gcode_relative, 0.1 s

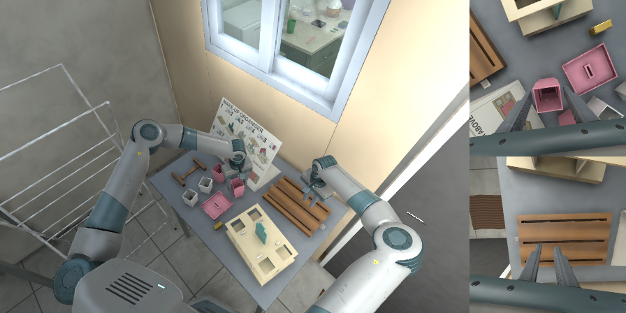R 704 -238 118, 1 0 -100, 51 86 0, 27. L 672 89 77, -1 0 -100, -74 67 0, 71. Base. Camera 111 -179 1088, 55 27 -79, 43 -90 -2

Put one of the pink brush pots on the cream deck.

G4 P0
